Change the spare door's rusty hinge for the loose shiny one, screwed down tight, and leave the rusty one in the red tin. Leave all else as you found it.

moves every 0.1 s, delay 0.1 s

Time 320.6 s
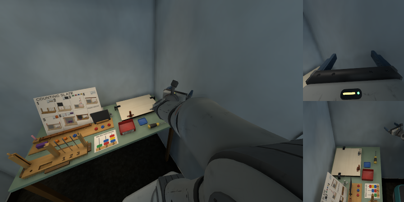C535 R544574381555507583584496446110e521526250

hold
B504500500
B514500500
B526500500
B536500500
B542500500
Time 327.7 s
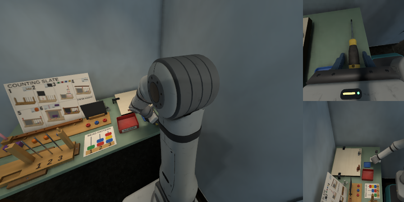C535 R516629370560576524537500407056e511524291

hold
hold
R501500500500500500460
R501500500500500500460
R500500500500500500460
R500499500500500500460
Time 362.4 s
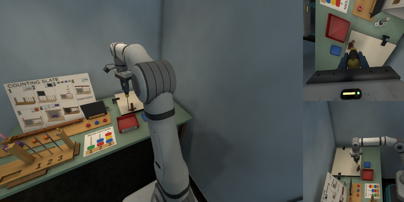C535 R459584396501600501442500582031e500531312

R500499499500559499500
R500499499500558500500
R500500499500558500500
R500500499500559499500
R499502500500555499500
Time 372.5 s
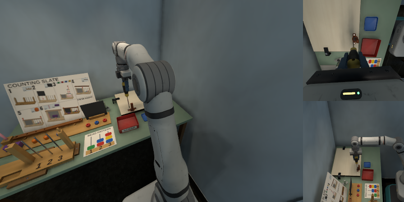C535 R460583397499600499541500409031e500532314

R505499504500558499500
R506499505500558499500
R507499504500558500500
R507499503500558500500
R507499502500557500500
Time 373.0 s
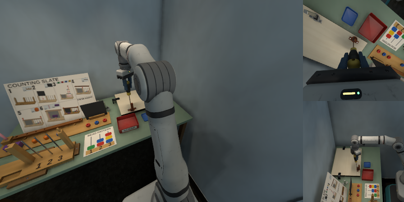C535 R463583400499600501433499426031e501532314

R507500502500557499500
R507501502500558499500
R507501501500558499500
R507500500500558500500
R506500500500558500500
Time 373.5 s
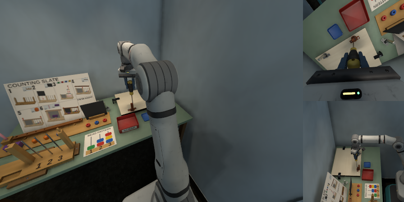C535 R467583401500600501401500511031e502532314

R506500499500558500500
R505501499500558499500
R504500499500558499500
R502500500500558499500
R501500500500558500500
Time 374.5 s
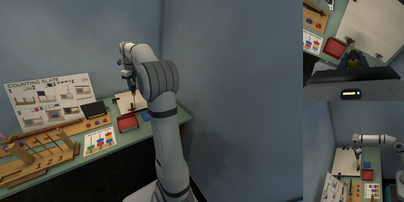C535 R470584400501600499569500573031e503531314

R500510500
R500507500500502500500
hold
R499505501500500500500
hold
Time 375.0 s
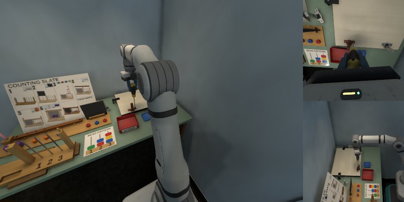C535 R470586400501600499583500556031e503531314

R500505501500495500500
R500506501500476500500
R500506501500454501500
R500506501500443500500
R500506501500440500500
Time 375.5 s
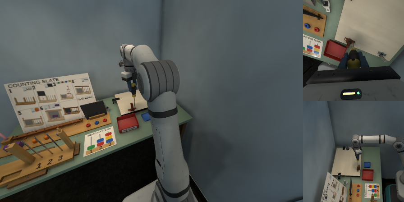C535 R470586400501600500542500591032e503531314

R500505501500440500500
R500505502500440501500
R500505502500440500500
R500505502500440500500
R500505502500440500500
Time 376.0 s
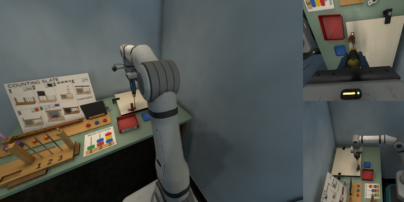C535 R470586400501600501441500581031e503531313

R500505502500440501500
R499505501501440500500
R499505501501440500500
R499505502501440500500
R499505502500440501500
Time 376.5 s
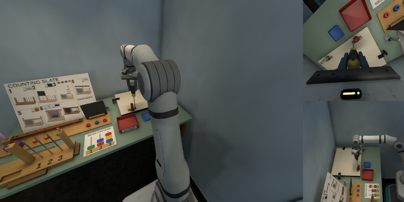C535 R470586400500600501400500497031e503531313

R499505501500440501500
R499505501501440501500
R499505501501440501500
R499505501501440501500
R499505501500440501500
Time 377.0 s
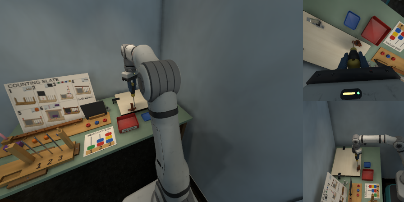C535 R469586400499600500455500411031e503531314

R499505501500440501500
R499505500500440501500
R499504500501444501500
R500500500500464501500
R500495501500489501500
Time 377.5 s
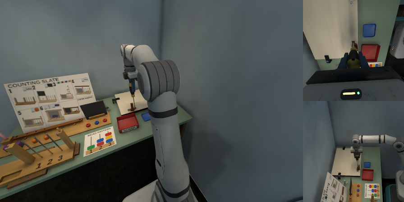C535 R469586400500600499554499416031e503531314

R500494501501520501500
R500495500501545500500
R500498500500556499500
R500500501500558499500
R500500501500559500500
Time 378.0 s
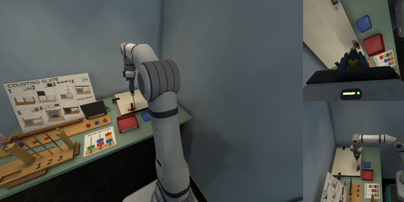C535 R469584400499600500485500401031e503531313

R501500500500559500500
R501499500500559500500
R500499500500559500500
R500499500500559500500
R501500500500558500500
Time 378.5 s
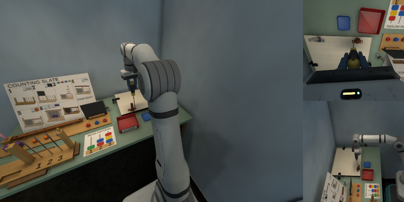C535 R469584401499600502406500467031e503531313

R501500500500558500500
R501499500500559500500
R500499500500559500500
R500500499500559500500
R500500499500559500500
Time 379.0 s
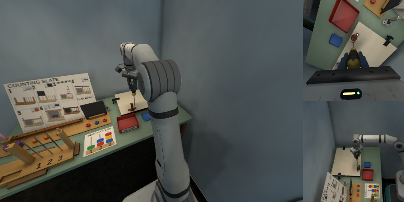C535 R470584401500600502419499558031e503531313

R500500499500559499500
R500499499500558499500
R500500499500558500500
R501500499500559500500
R500500500500559500500
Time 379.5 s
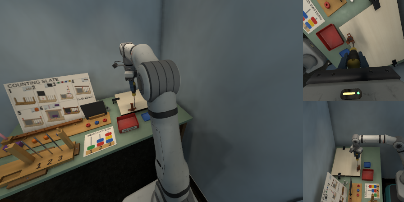C535 R470584400501600500512499599031e503531313

R500500500500559500500
R500501499500555500500
R500505499500535500500
R500508500500513500500
R500506500
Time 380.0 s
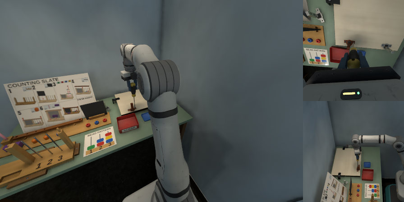C535 R470586400501600499582500557031e503531314

R499504500500500500500
hold
hold
R500504501500476500500
R500504501500452500500
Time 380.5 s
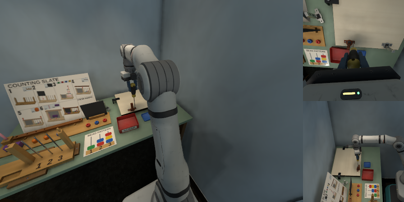C535 R470586400501600499581500559031e503531314

R500504501500441500500
R500504502500440500500
R500504502500440500500
R500504502500440500500
R500504502500440501500
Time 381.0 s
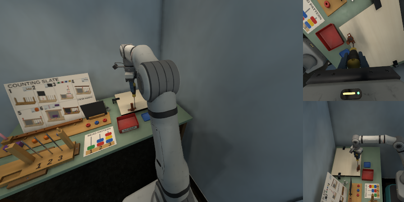C535 R470586400502600500490500599031e503531314

R500504502500440501500
R500504502500440500500
R499504501501440500500
R499504501501440501500
R500504502501440501500
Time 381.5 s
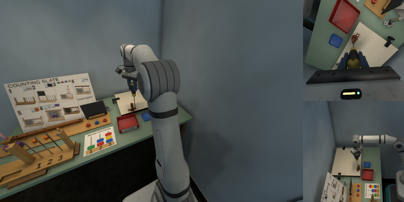C535 R470586400500600501408500539031e503531313

R499504502500440501500
R499504501501440500500
R499504501501440501500
R499504501501440501500
R499504501500440501500
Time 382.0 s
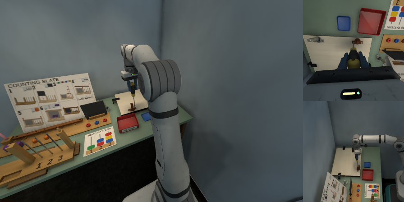C535 R469586400499600500429499430031e503531313

R499504501501440501500
R499504501501440501500
R499504501501440501500
R499504500500440501500
R499503501500444501500
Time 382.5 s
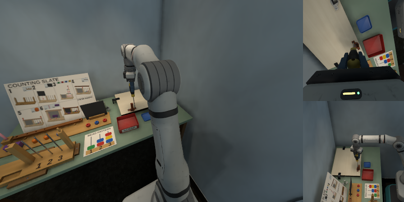C535 R469586400499600499528499404031e503531314

R499499501500464501500
R499495500501490501500
R500494500501521501500
R500495500501544500500
R500499501500556499500
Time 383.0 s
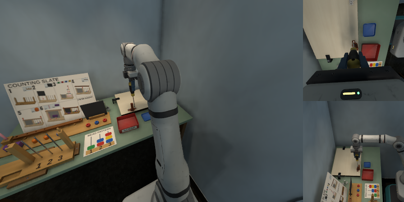C535 R469584400499600500526500404031e503531314

R500499501500558499500
R501499500500559500500
R501500501500559500500
R500500500500559500500
R500500500500558500500
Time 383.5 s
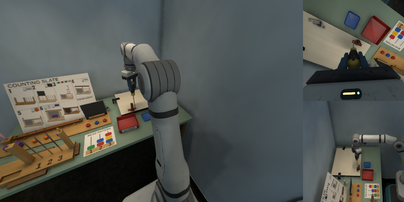C535 R469584401499600501436500423031e503531313

R501499500500558500500
R501499500500559500500
R501500500500559500500
R500500500500559500500
R500499500500559500500
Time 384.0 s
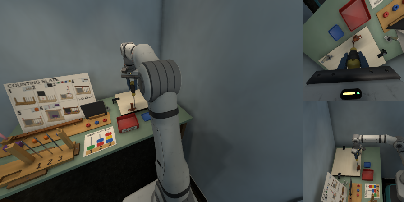C535 R470584401500600502402500519031e503531313

R500499499500559500500
R501500499500559499500
R501500499500559499500
R500500499500558500500
R500499499500558500500
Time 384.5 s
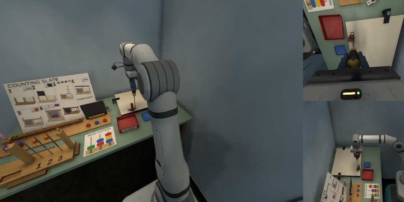C535 R470584400502600501470500595031e503531313

R500499499500559500500
R500500500500559500500
R500501499500559500500
R499502500500555499500
R499505500500535499500
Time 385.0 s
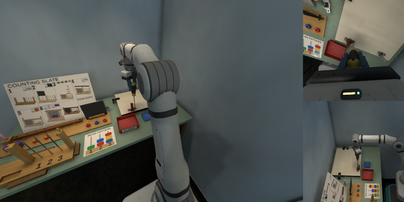C535 R470585400501600499575500566031e503531314

R500508500500513500500
hold
R500504500
R499504501500500500500
hold
R500504501500496500500
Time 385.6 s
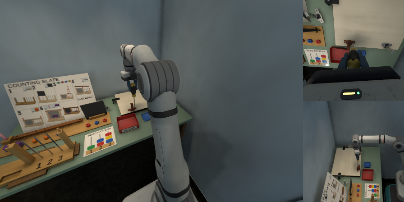C535 R470586400501600499583500556031e503531314

R500504501500476500500
R500504501500454500500
R500504501500443500500
R501504501500440501500
R501504501500440501500
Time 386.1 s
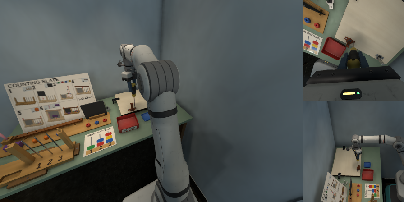C535 R470586400502600499542500591031e503531314

R500504501500440500500
R499504502500440500500
R500504502500440500500
R500504502500440500500
R500504501501440500500
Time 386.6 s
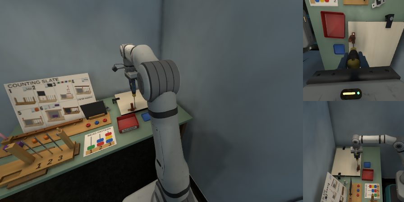C535 R470586400501600501432500574031e503531313

R500504502501440500500
R500504502501440501500
R499504502501440500500
R499504501501440500500
R499504501501440501500
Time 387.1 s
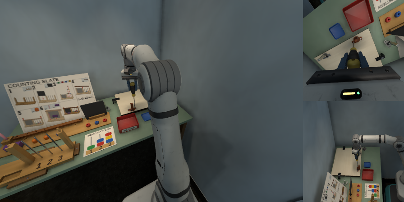C535 R469586400500600501403500476031e503531313

R499504501501440501500
R499504501501440501500
R499504501501440501500
R499504501500440501500
R499504501500440501500
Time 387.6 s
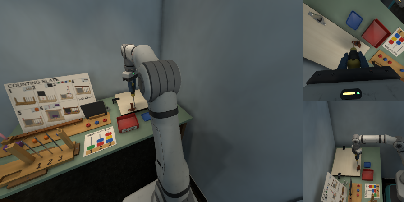C535 R469586400499600500475499403031e503531314

R499504501500440501500
R500503500501444501500
R499499500501464501500
R499495501500490501500
R499494501500521501500
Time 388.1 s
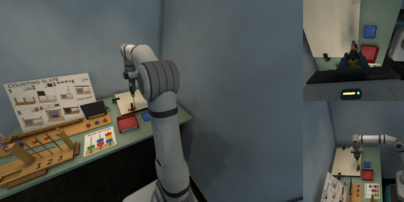C535 R469586400500600499554499416031e503531314

R500496500501544500500
R501498500500556499500
R500499501500558499500
R501500501500559500500
R501500500500559500500
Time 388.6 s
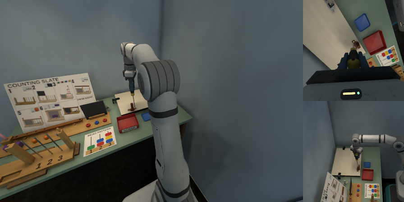C535 R469584400499600500484500401031e503531314

R501500500500559500500
R500499500500559499500
R500499500500559500500
R501500500500558500500
R501500500500558500500
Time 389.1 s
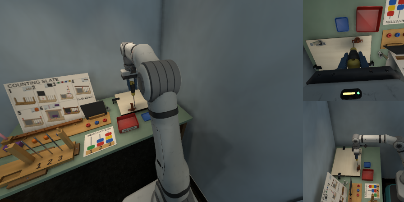C535 R469584401499600501406500467031e503531313

R500499500500559500500
R500499500500559500500
R501500499500559500500
R501500499500559499500
R500499499500559499500
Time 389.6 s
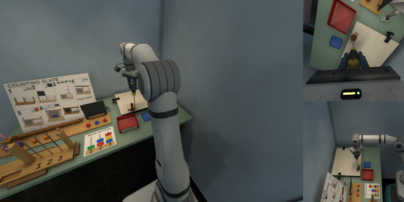C535 R470584400501600501433500574031e503531313

R500499499500559500500
R500500499500559500500
R500500499500558500500
R499500500500558499500
R500500499500559499500
